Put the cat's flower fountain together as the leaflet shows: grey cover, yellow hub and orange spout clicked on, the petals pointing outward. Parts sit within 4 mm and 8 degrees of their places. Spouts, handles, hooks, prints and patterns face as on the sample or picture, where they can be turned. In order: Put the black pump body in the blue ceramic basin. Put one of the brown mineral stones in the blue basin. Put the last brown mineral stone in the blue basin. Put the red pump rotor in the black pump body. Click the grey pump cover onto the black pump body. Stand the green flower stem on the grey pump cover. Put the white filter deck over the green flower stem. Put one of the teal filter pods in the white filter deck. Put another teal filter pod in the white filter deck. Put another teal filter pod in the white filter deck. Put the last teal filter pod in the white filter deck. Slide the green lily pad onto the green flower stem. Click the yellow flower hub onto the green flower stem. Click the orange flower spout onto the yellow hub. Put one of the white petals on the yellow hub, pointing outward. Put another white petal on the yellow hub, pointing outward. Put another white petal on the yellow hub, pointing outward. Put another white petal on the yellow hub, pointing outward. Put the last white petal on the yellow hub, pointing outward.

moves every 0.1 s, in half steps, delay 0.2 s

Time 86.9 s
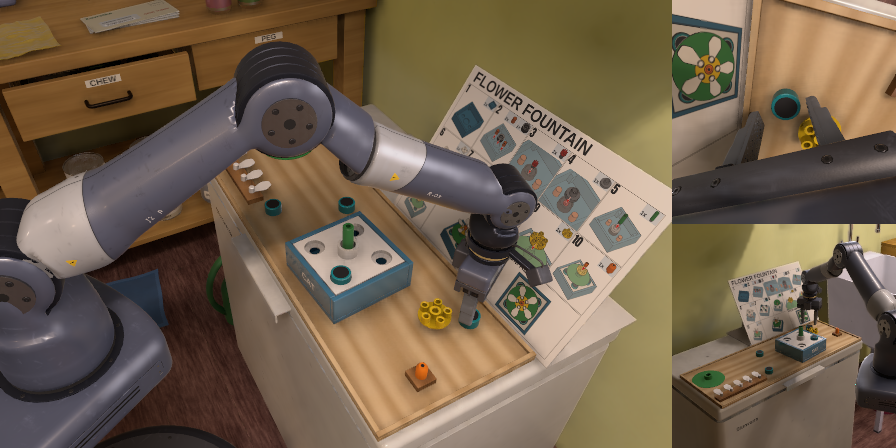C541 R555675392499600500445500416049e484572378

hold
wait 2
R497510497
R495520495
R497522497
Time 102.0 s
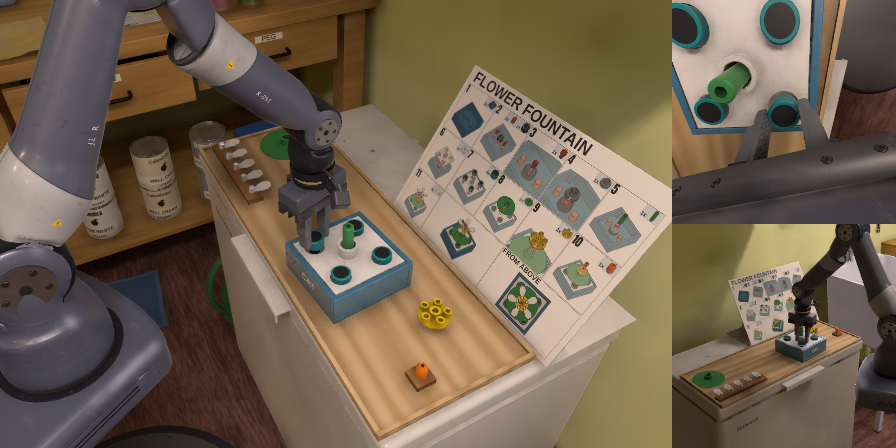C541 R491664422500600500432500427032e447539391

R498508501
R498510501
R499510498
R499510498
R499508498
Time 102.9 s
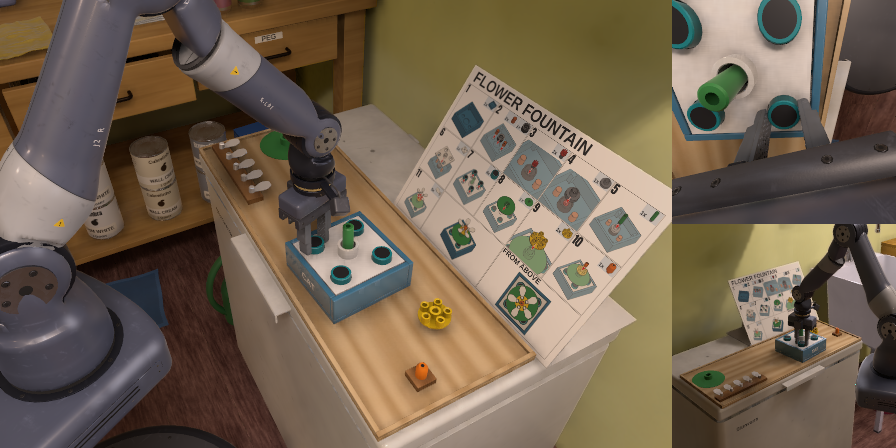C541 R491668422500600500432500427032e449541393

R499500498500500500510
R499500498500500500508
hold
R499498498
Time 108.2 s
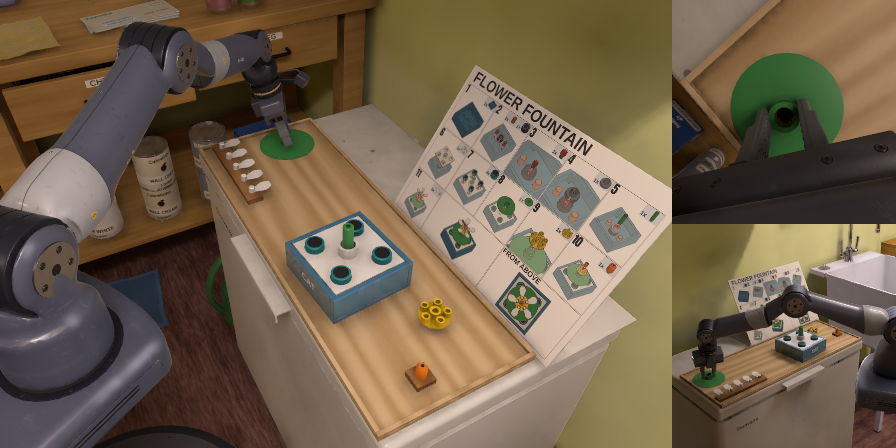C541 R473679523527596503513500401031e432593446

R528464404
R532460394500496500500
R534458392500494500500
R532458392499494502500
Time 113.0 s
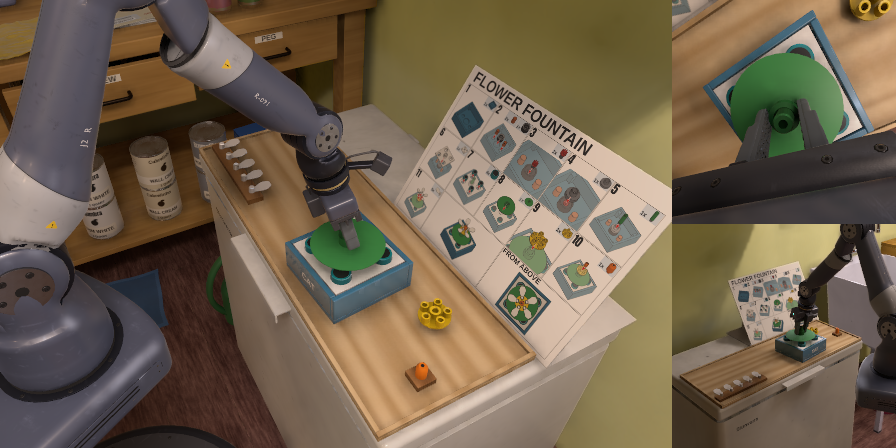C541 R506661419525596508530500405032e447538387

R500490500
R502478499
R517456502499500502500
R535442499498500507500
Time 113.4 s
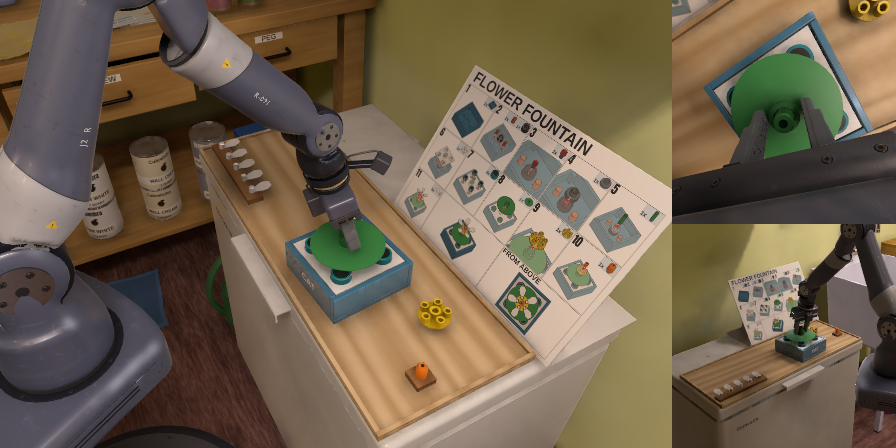C541 R506660419525596507529500404039e446537387

R555466475498500509500
R569502449497500511531
R571532432495500514500
R564548429497500513500
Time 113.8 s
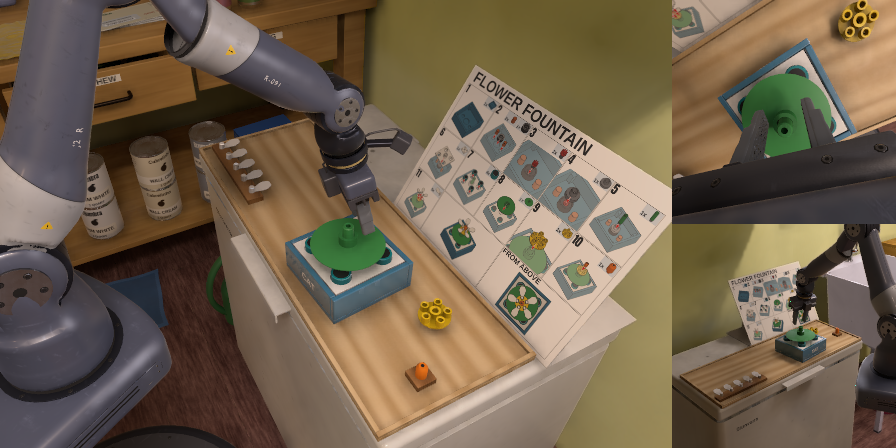C541 R513651417521597506529500404039e446536384

R561558432497502511500
R558560437495502512500
R554558446495500512500
R547548459497500511500
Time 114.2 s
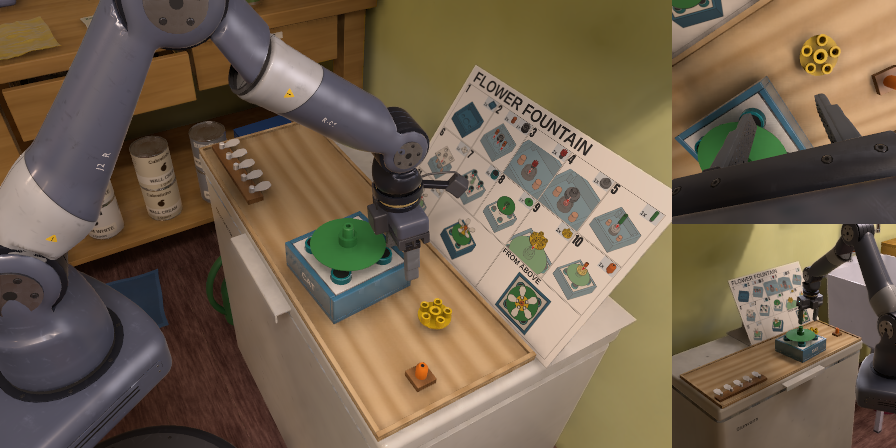C541 R528661403511599504529500404070e462546381

R536534472499500511500
R523522484498500507500
R511510493497500503500
hold
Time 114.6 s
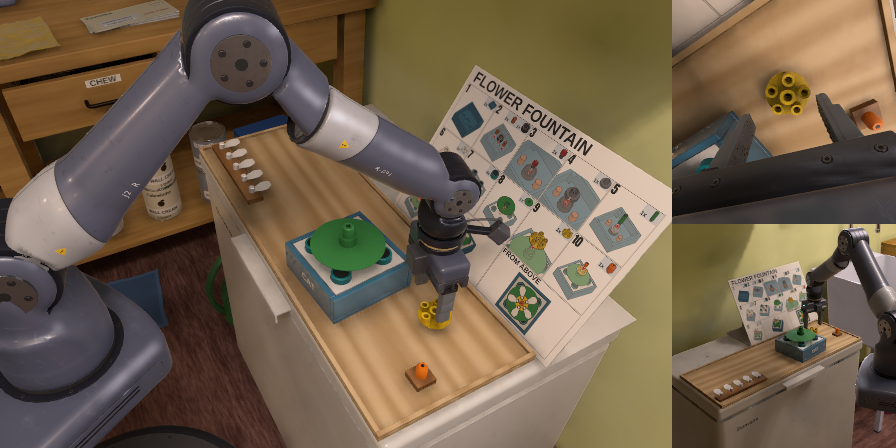C541 R539672393501600501529501404070e475558378

hold
hold
hold
R498520501
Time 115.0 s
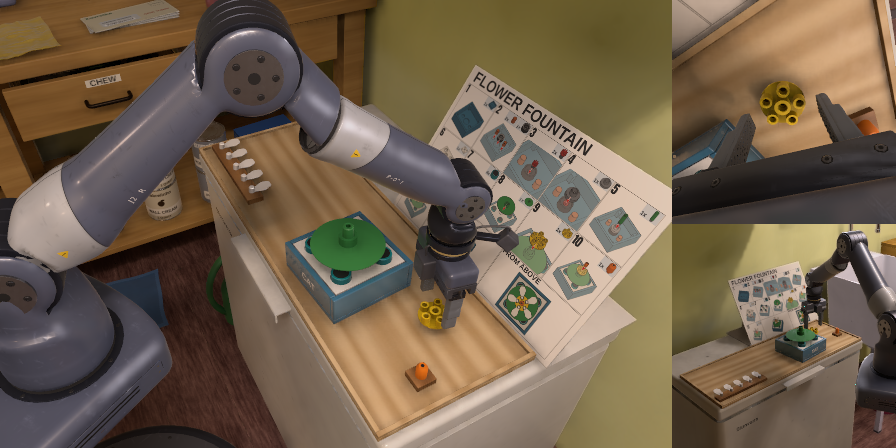C541 R540673392500600500529500404070e477560378

R499538502
R499536502
R500520500502500499475
R499510498
hold
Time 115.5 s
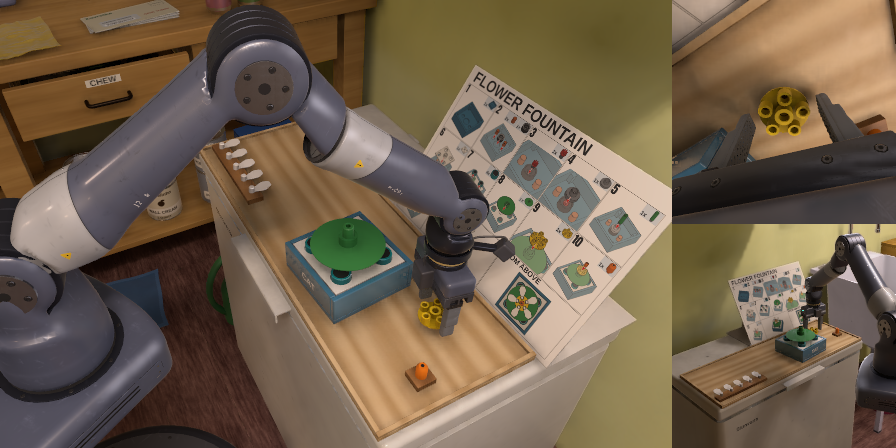C541 R540679393500600500529500404070e479564379

R498498501
hold
hold
hold
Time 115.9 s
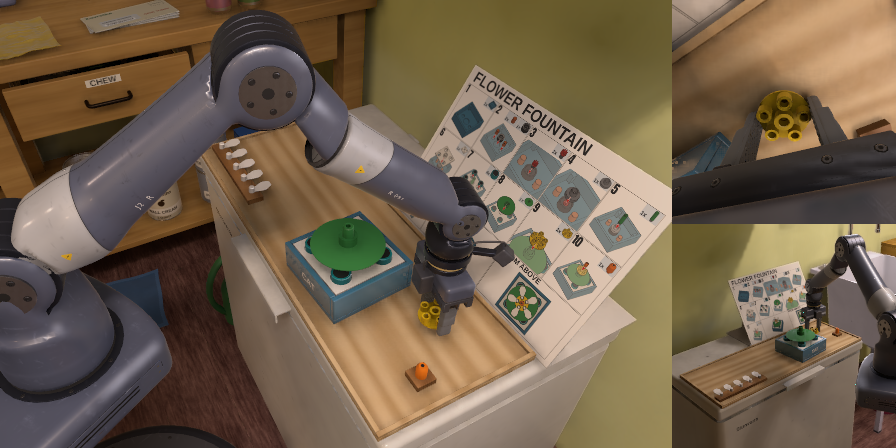C541 R540681392500600501529500404052e479564379

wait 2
R494470502
R487442507500502500500
R470420520
R453408533
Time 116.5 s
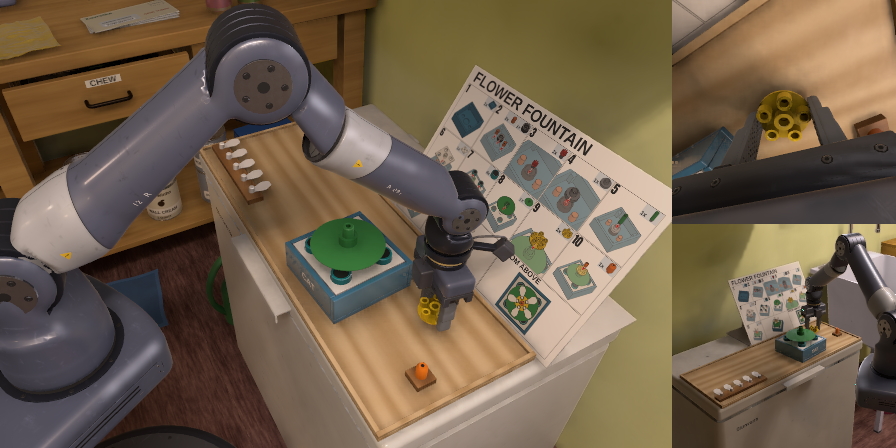C541 R540676393500600501529500404052e478563378

R439410545498502501500
R427420552
R418434559501502502500
R416450559
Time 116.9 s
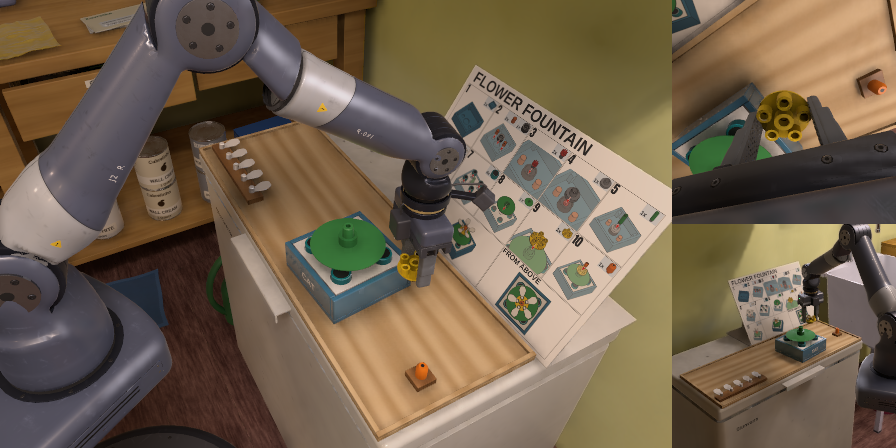C541 R529658401501600500527500404052e466550380

R420466558500502500500
R431484551
R450498536
R465506524
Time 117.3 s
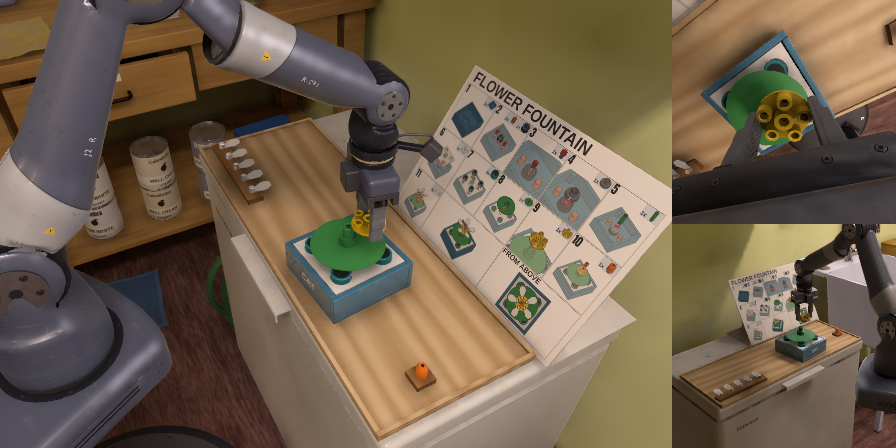C541 R511648414501600500526499403052e451539384

R482504511501502502500
hold
hold
hold
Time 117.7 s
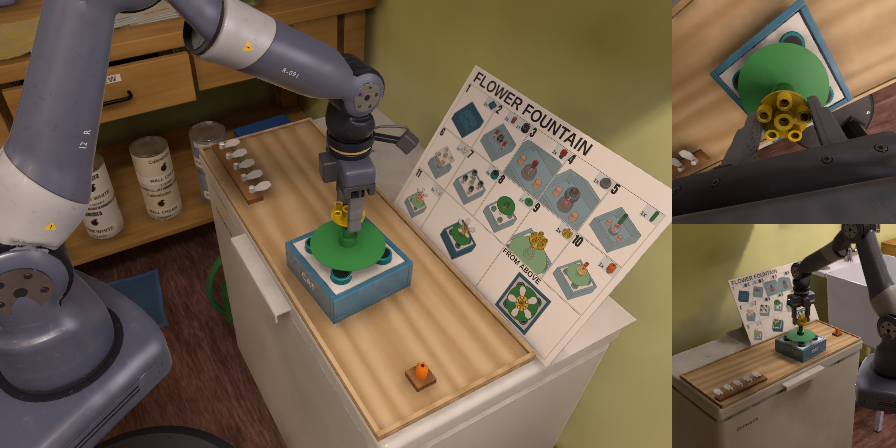C541 R505649419500600500525500403052e447538386

hold
R500500500
R500504500
R499508498
R499510498
R500508500
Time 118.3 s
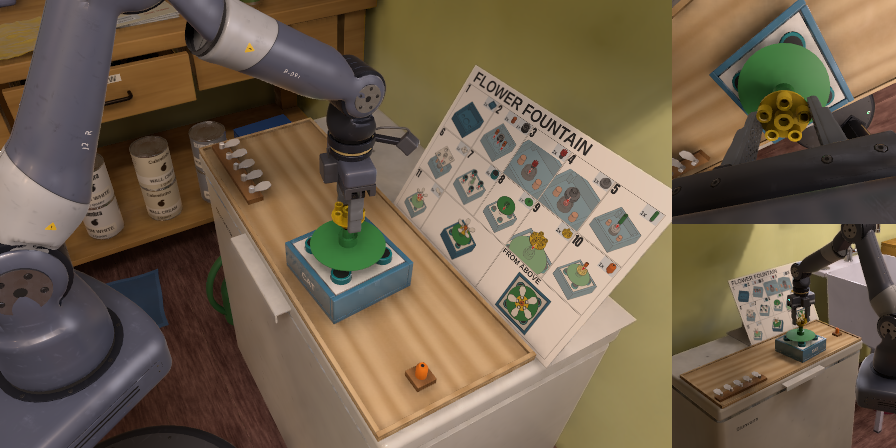C541 R505649419500600500525500403052e448538386

R498508501
R498508499
R499508498
R499510498
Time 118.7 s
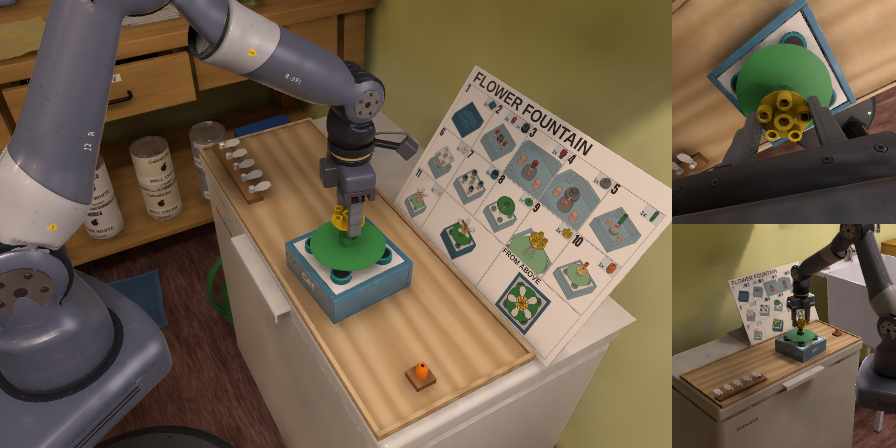C541 R505652419500600500525500403052e449539387

R498512499
R500508500
R500506500
R500508500
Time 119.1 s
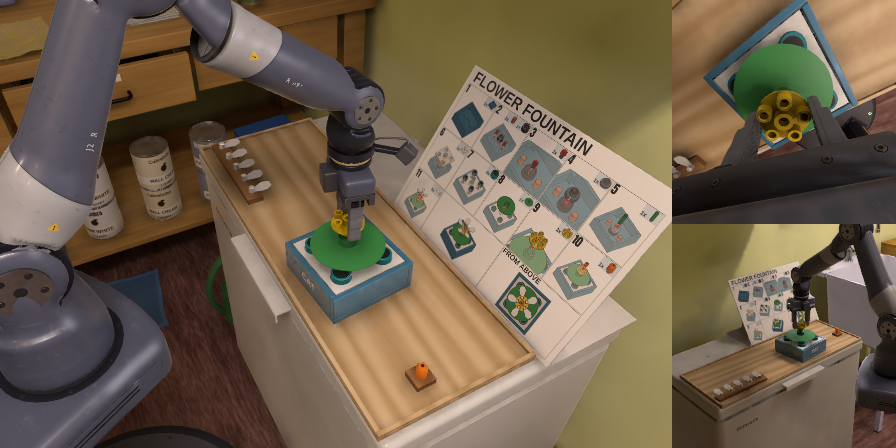C541 R505654419500600500525500403052e450539387

hold
hold
R498502499502498499510
R498500499502498499508
hold
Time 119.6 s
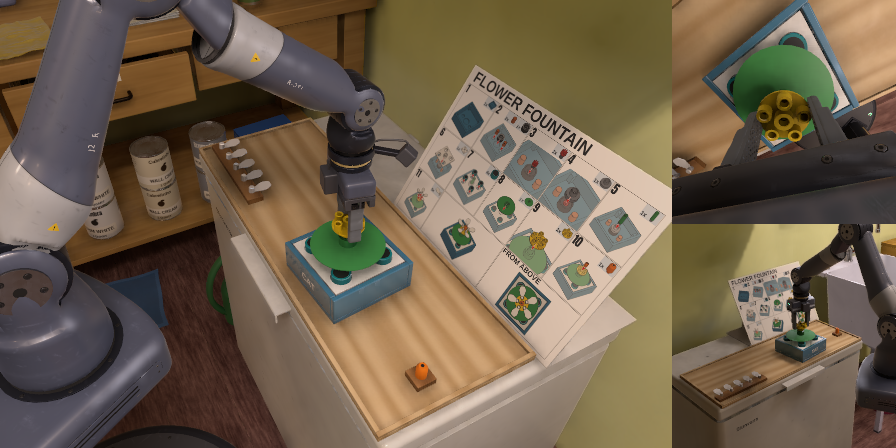C541 R505654419500600500525500403052e450540387

R500494500
R500482500
R501468498
R515452488
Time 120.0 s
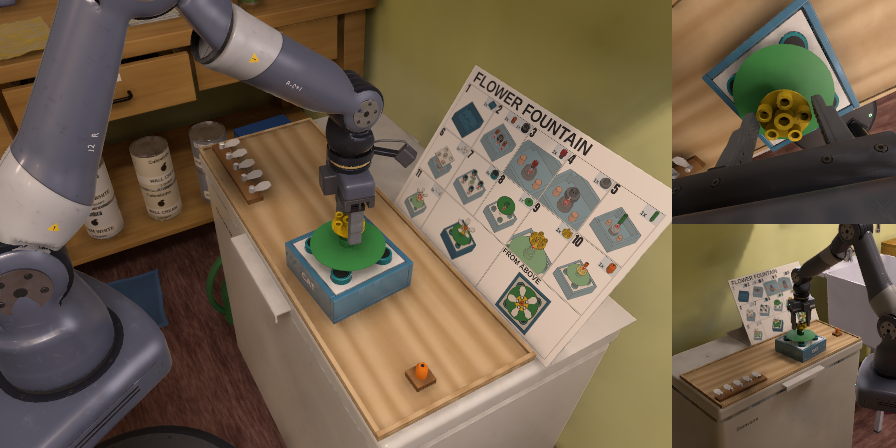C541 R505654419500600500526500403060e450539387

R532448473500502500474
R543476443
R546514417
R548540407
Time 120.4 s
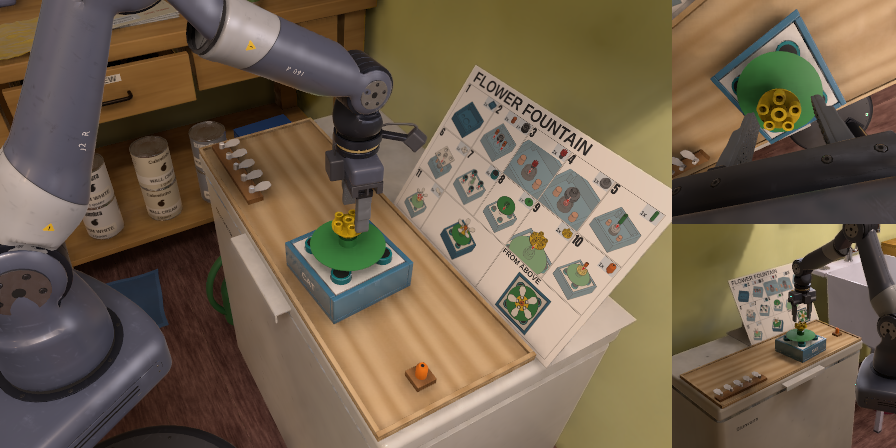C541 R509645416500600500525500403057e448537384

R542550408
R538554409
R535554414
R537558412
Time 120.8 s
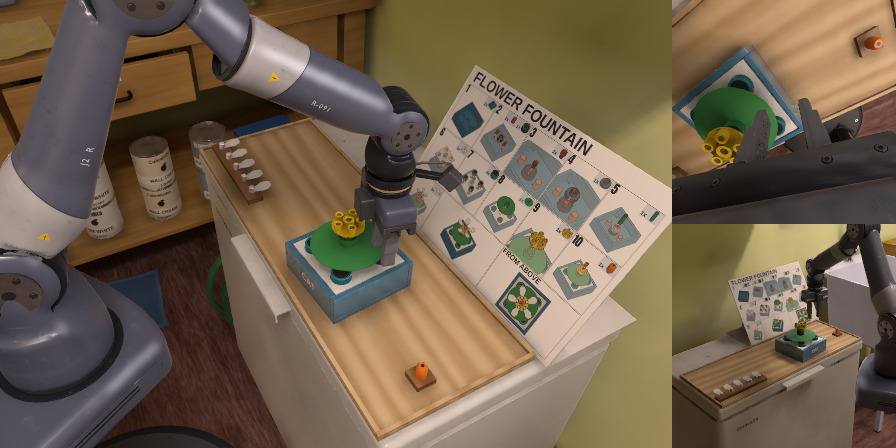C541 R519652397500600501525501403034e456540377

R533556415
R530550420
R527540429
R519526447
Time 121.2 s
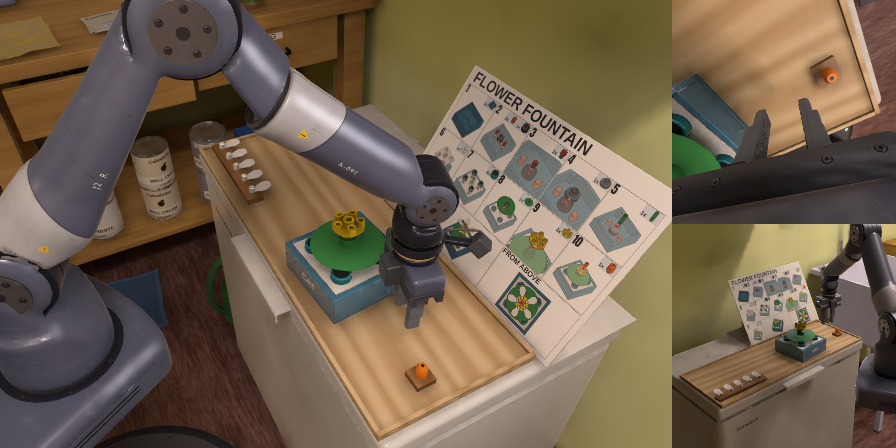C541 R527665378500600501525501403034e466547370

R512512466
R504502484
R501500496
hold
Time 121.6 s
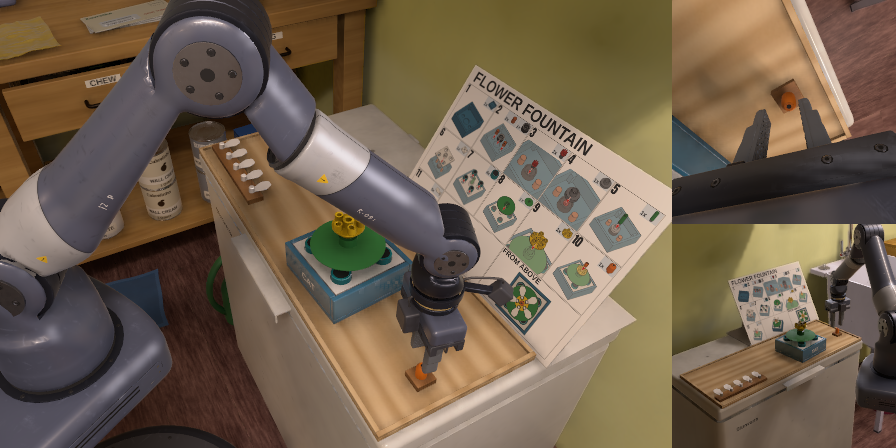C541 R532671366500600500525500403034e472552364

hold
R498522499
R496542499
R498538499500498500500
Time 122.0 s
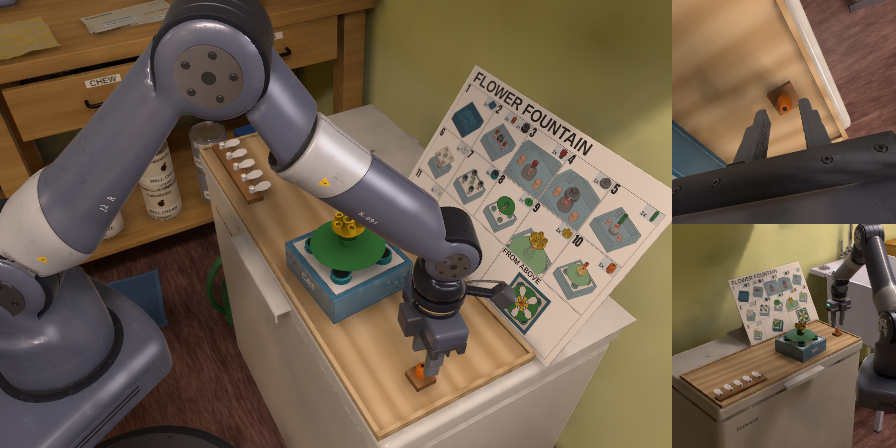C541 R532672365500600500525500403034e472553364

R498524501500498500475
R498510501
hold
hold
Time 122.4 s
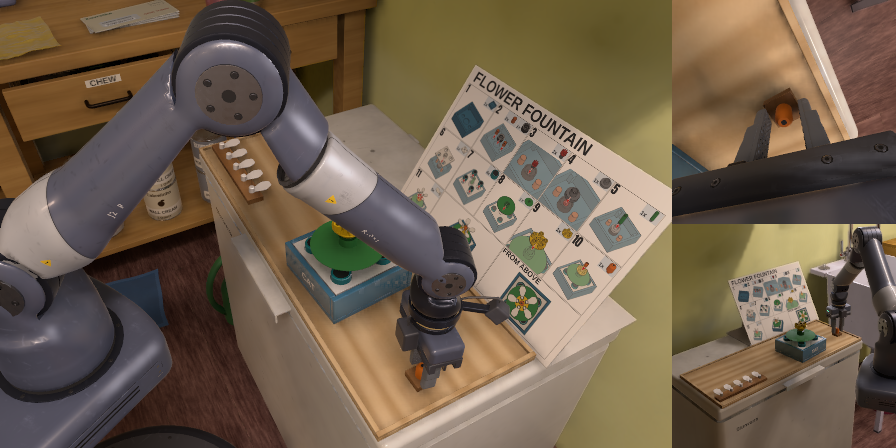C541 R532679365500600500526500403028e476557364

hold
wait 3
R500484500
R497468503
R486452524
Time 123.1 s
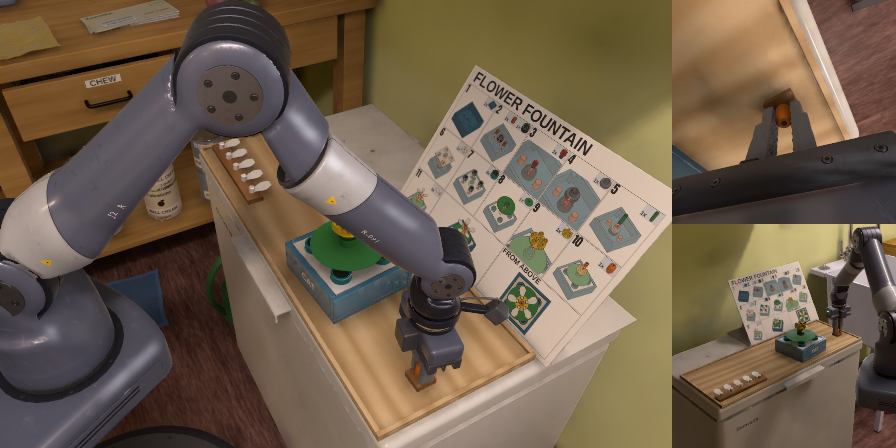C541 R532679365500600500526500403016e476557364

R475442548
R467436564
R463434572
R460434577
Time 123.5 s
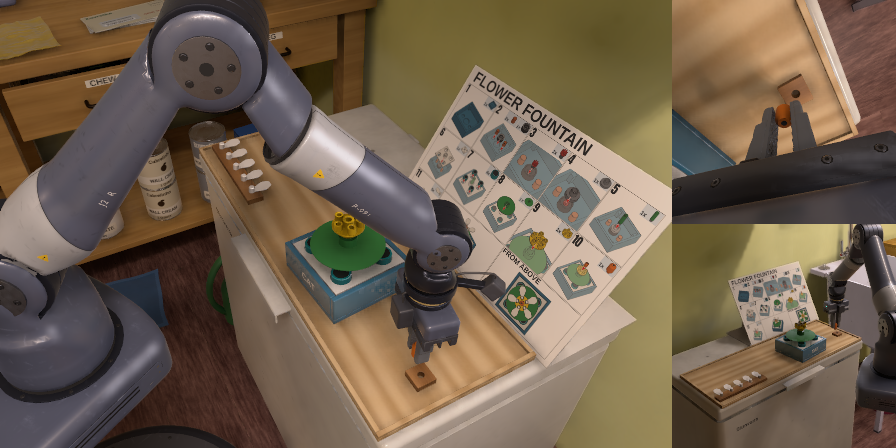C541 R529670370500600500526500403016e470550366

R460438577
R459442579
R458446584
R458452585
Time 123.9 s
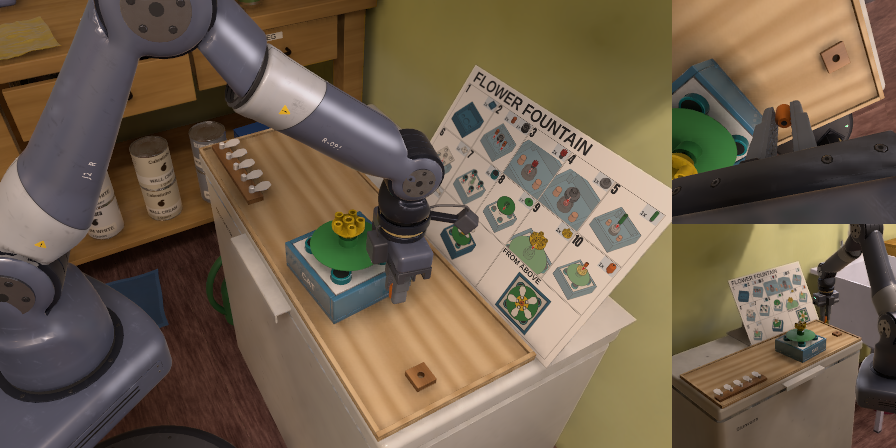C541 R521656387500600500526500403016e458541373

R457460588
R459476581
R465488571
R474500550
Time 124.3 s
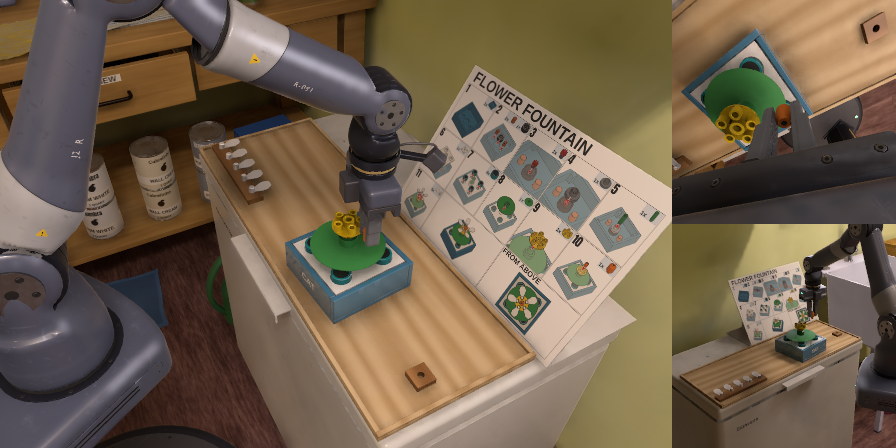C541 R511645406500600500526500403016e448536380

R482506534
R491504515
hold
hold
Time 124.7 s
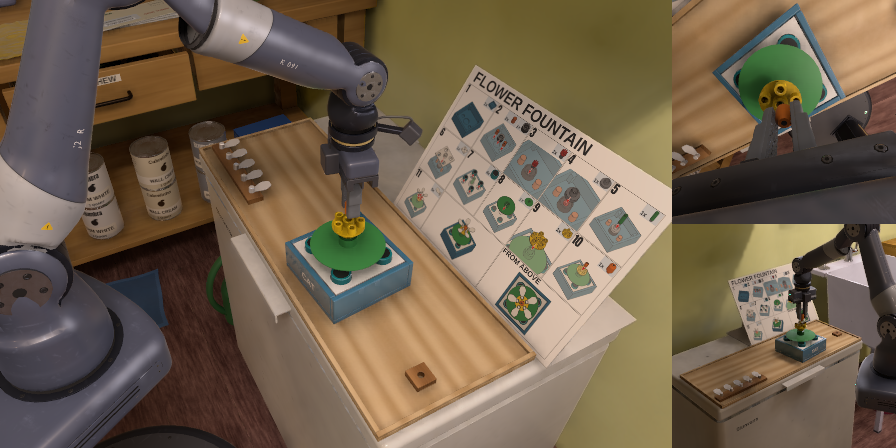C541 R505644418500600500526500403016e446536384

R499500498
hold
R499504498
R499508498
R500510500
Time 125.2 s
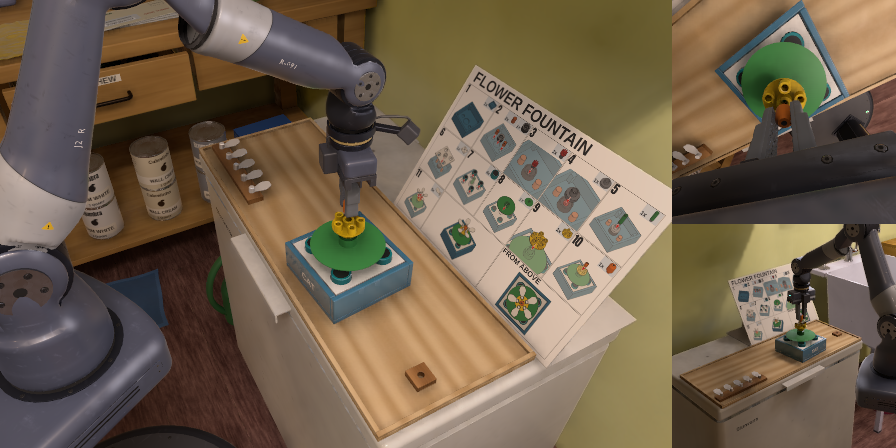C541 R505645419500600500526500403016e445536385

R500508500
R499506498
R498508499
R498508499
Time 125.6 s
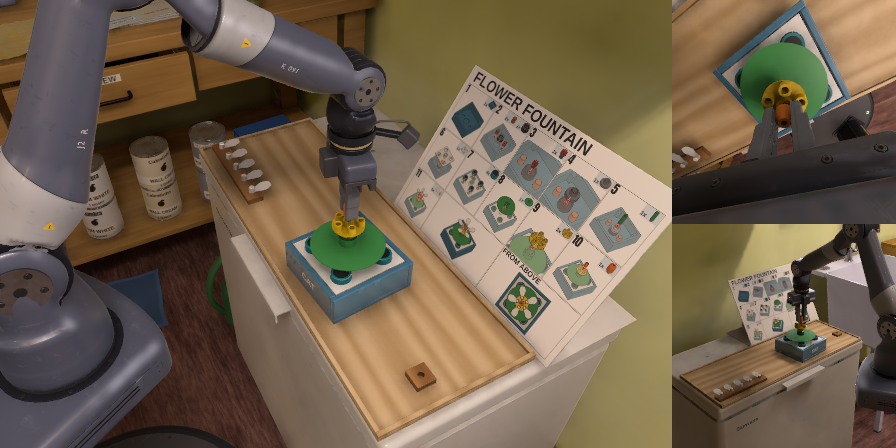C541 R505647419500600500526500403016e447537385

R500508500
R499508498
R499508498
hold
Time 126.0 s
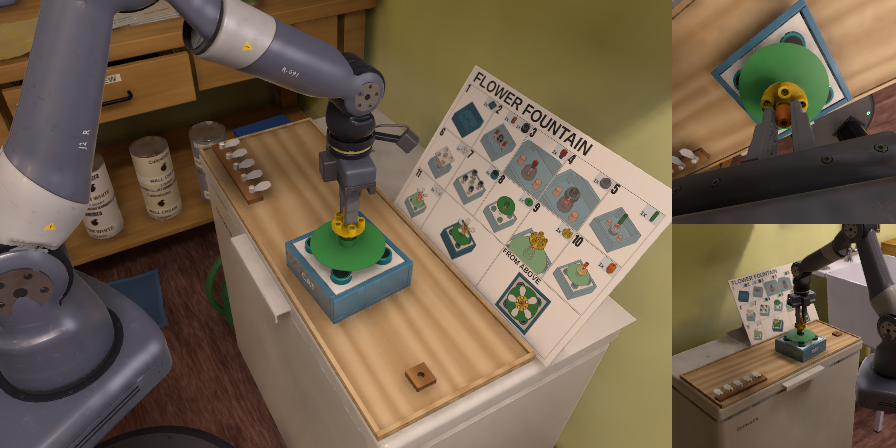C541 R505648419500600500526500403016e447537386

hold
R498504499
R498500499
hold
R500500500500502500510
R500498500500500500508
hold
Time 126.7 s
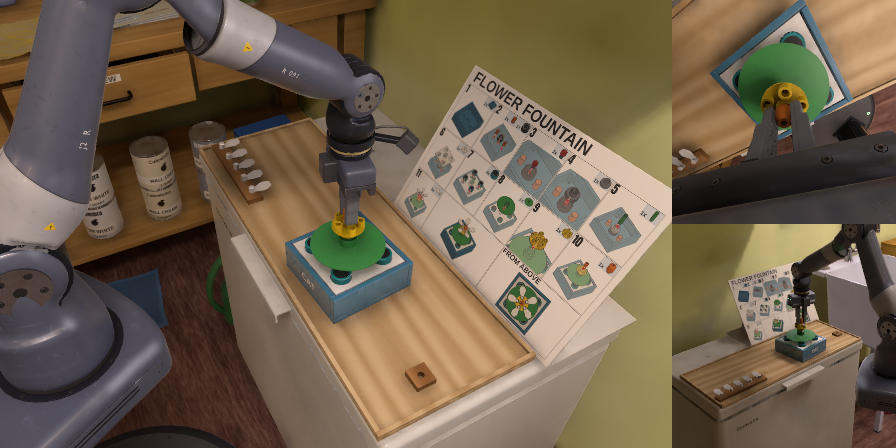C541 R505649419500600500526500403016e447537386

hold
R499496498
R499474498
R499452498
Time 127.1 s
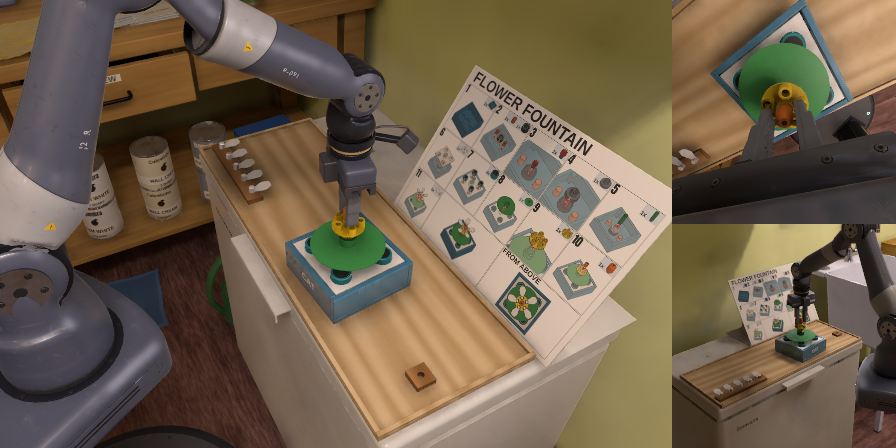C541 R505649419500600500526500403024e447537386

R498462499
hold
hold
R500500500500502500475
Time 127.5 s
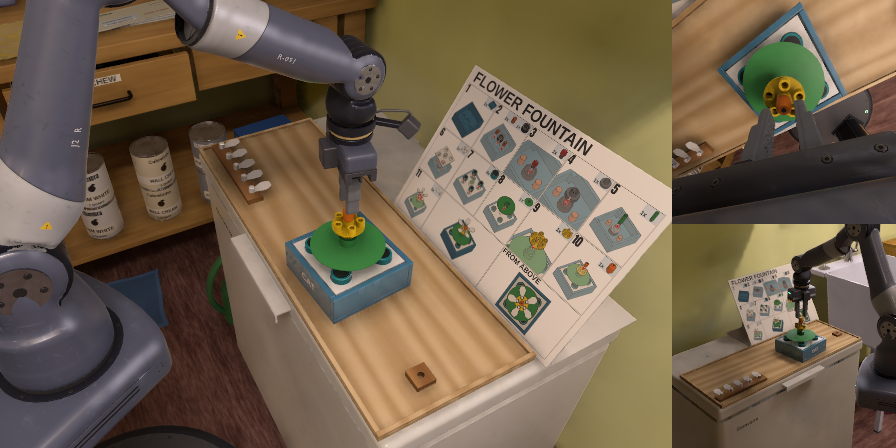C541 R505642419500600500526500403024e444535384

hold
R500498500500500500500
hold
hold
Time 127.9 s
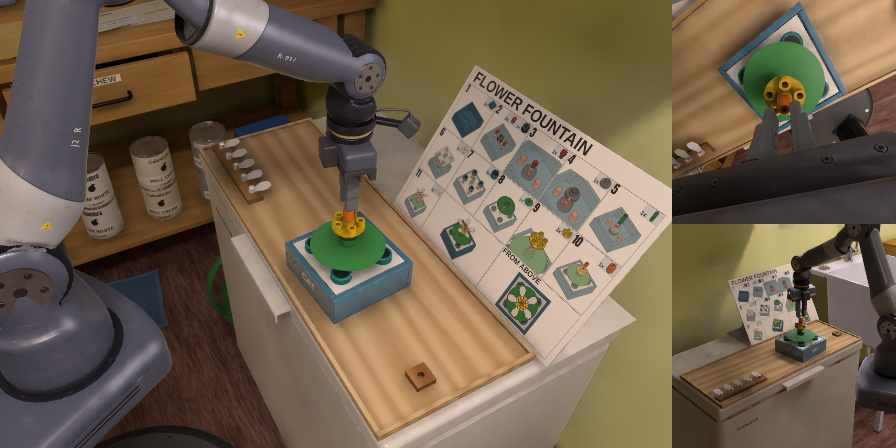C541 R505642419500600500525500403011e444535384

hold
R499500498
R499504498
R498510499
R498514499
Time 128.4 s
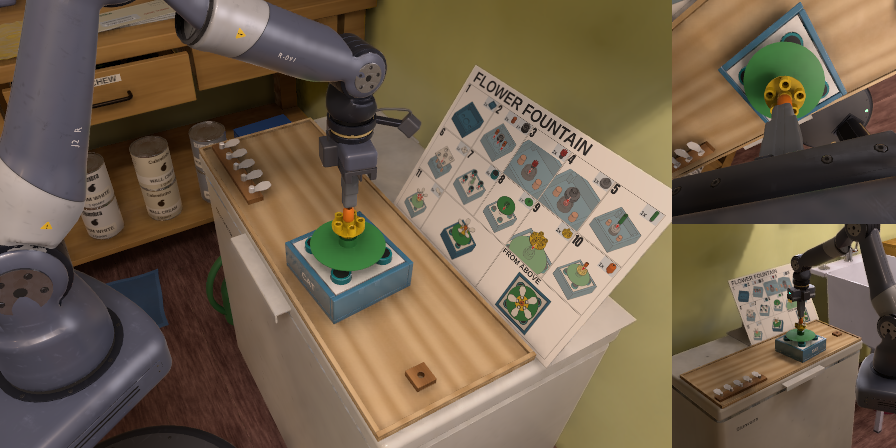C541 R505642419500600500525500403000e444535384

R500516500
R499518498
R499526498
R498532499
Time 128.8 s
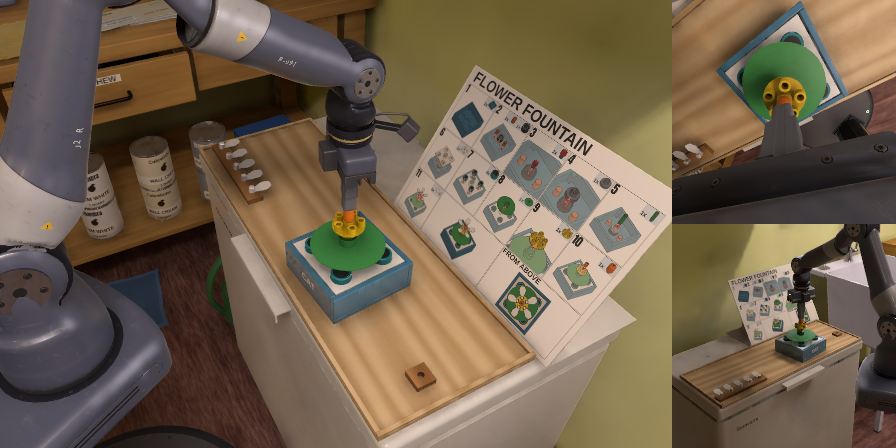C541 R505643419500600500525500403000e445536384

R498538499
R495538497
R495538497
hold
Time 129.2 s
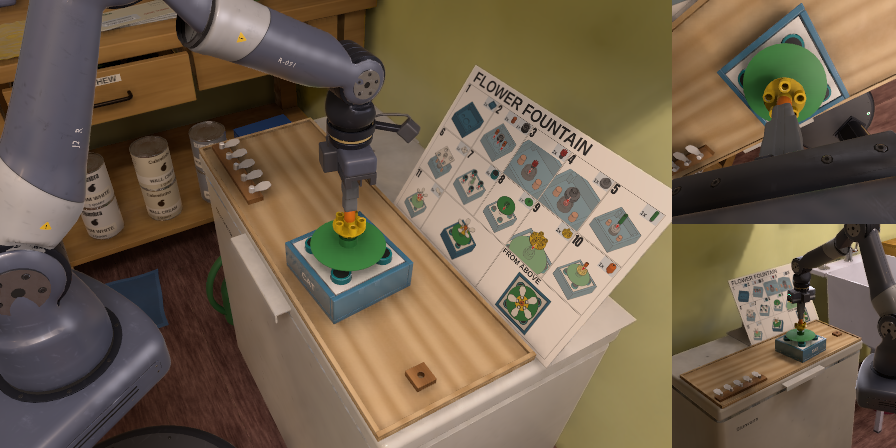C541 R505644419501600501525501403000e445536385

hold
R497516497
R497498497
R499490498
R495484505
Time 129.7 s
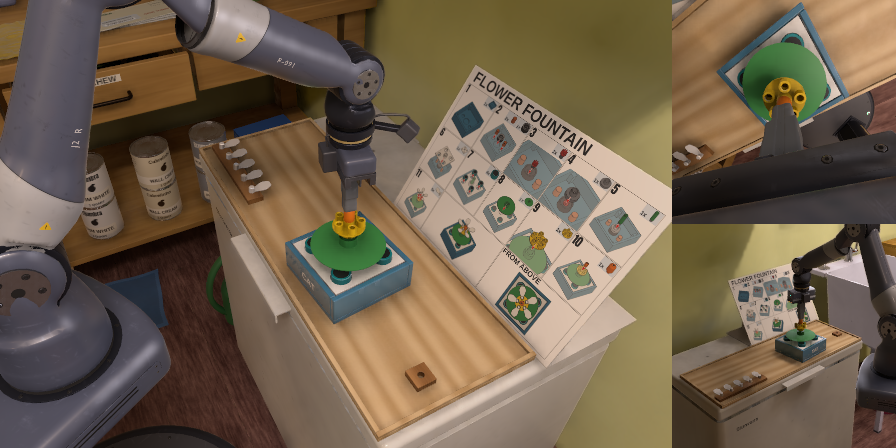C541 R505644419501600501525500403000e445536384

R477486529500496500500
R454496553499490498500
R440514570501486498500
R437530575504484499500
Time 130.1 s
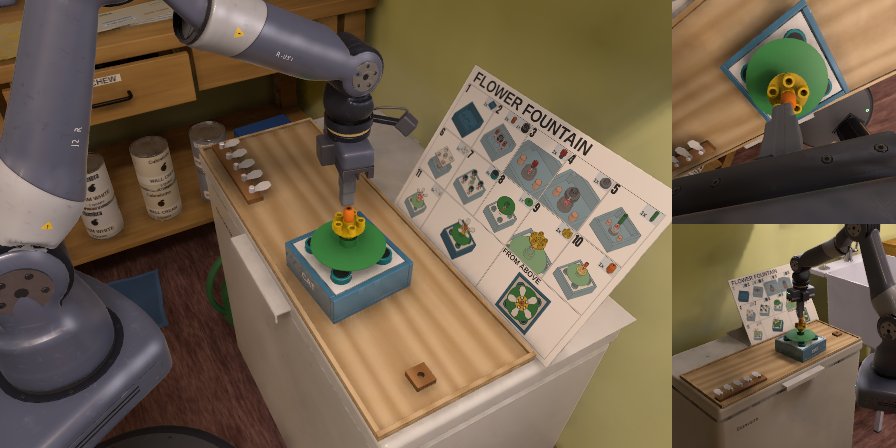C541 R503642421500600500526500404000e443535385

R437542575502482499500
R439546574502482499528
R440552572504480499500
R442554569504482499500
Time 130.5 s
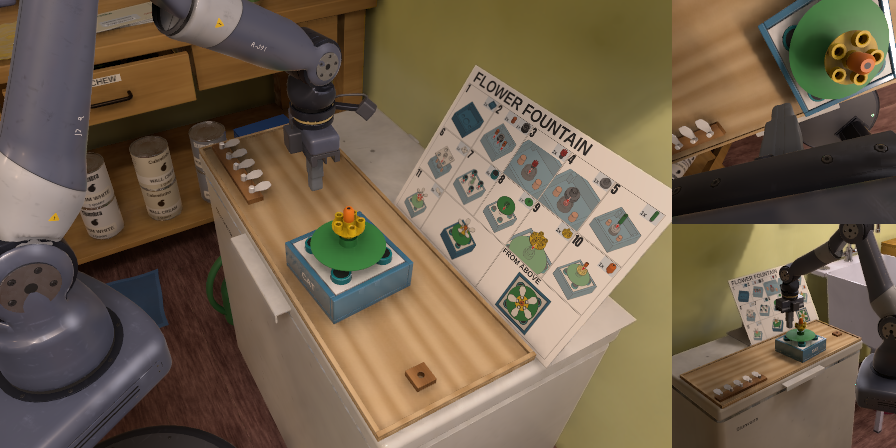C541 R490647438501600501538500407000e439536392

R440556570504482499500
R442556571504482499500
R442554569504482499500
R442550569504482499500
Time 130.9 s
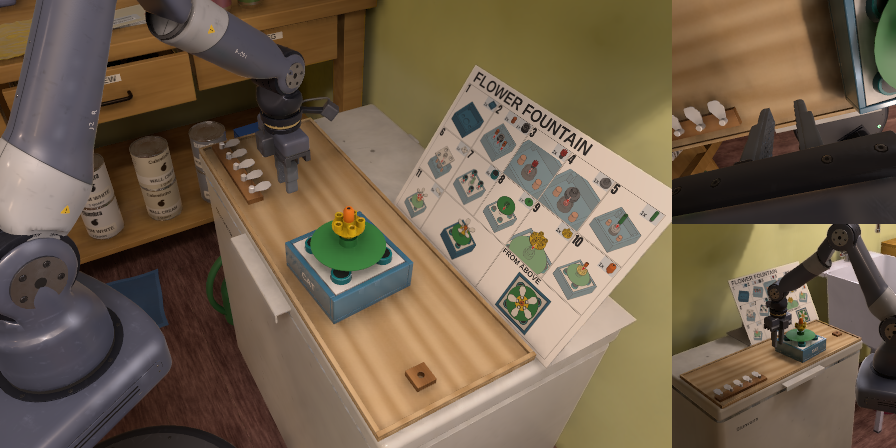C541 R476659454502600503551502414028e438541404

R447542564504482499500
R453534556502482499500
R464520543502484499500
R476510527504488499500
